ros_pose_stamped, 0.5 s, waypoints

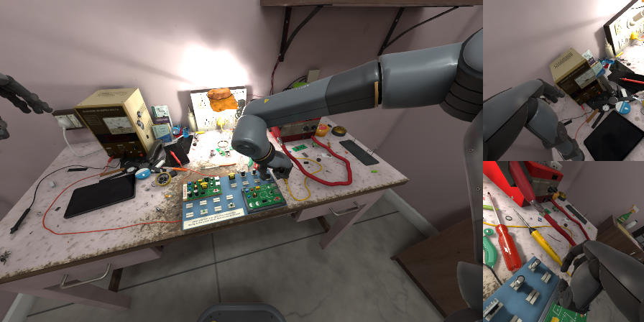R 492 -103 57, 0 2 -100, 36 -93 -2, 6, tips 17 30 107, 25 62 109, 6 43 75, -13 40 66. L 468 500 283, -1 0 -100, -98 -20 1, 96, tips 17 13 122, 29 -106 123, 6 -107 125, -18 -107 121. Base. Head 0 43. Camera 133 0 465, 73 0 -68, 0 -100 0
right_pose: {position: {x: 0.4921, y: -0.1035, z: 0.0569}, orientation: {x: -0.983, y: -0.183, z: -0.002, w: 0.012}}
right_gripper: {position: 0.0061}
right_thumb: {thumb_x: 0.0167, thumb_y: 0.0301, thumb_z: 0.1073}
right_index: {index_x: 0.0253, index_y: 0.0619, index_z: 0.1087}
right_middle: {middle_x: 0.0056, middle_y: 0.0434, middle_z: 0.0746}
right_ring: {ring_x: -0.0131, ring_y: 0.0401, ring_z: 0.0662}
left_pose: {position: {x: 0.4681, y: 0.4997, z: 0.2833}, orientation: {x: 0.776, y: -0.631, z: -0.001, w: 0.003}}
left_gripper: {position: 0.0960}
left_thumb: {thumb_x: 0.0169, thumb_y: 0.0127, thumb_z: 0.1219}
left_index: {index_x: 0.0291, index_y: -0.1060, index_z: 0.1235}
left_middle: {middle_x: 0.0056, middle_y: -0.1069, middle_z: 0.1246}
left_ring: {ring_x: -0.0180, ring_y: -0.1070, ring_z: 0.1210}
base: {forward: 0.0000, left: 0.0000, turn_left: 0.000}
head: {pan: -0.001, tilt: 0.751}

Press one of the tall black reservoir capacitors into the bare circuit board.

right_pose: {position: {x: 0.5208, y: -0.0980, z: 0.0571}, orientation: {x: -0.866, y: -0.501, z: -0.005, w: 0.005}}
right_thumb: {thumb_x: 0.0168, thumb_y: 0.0302, thumb_z: 0.1074}
right_index: {index_x: 0.0250, index_y: 0.0619, index_z: 0.1086}
right_middle: {middle_x: 0.0056, middle_y: 0.0439, middle_z: 0.0742}
right_ring: {ring_x: -0.0133, ring_y: 0.0404, ring_z: 0.0659}
left_pose: {position: {x: 0.4680, y: 0.4996, z: 0.2835}, orientation: {x: 0.776, y: -0.631, z: -0.001, w: 0.003}}
base: {forward: 0.0001, left: 0.0000, turn_left: 0.000}
